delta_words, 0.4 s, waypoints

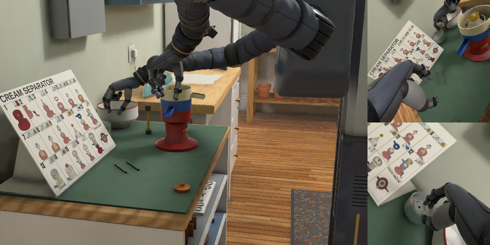R -250 405 1599, -30 95 -5, -93 -30 -21, 21, tips 15 29 125, 24 65 125, 7 65 125, -10 40 66, -22 39 60. L -45 269 1241, 0 100 0, 79 0 -61, 39, tips 15 -19 124, 23 -74 125, 6 -74 125, -10 -41 66, -21 -40 59. Base. Camera 517, 0 27 96, 100 0 0

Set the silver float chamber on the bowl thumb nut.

R left 15 down 14 away 8 tipnear 2 cw 5 tipleft 2 open 1t500500500m500500500r500500500l500500500 L right 0 open 1t500499500i500500500m500500500r500500500l500500500 B500500500
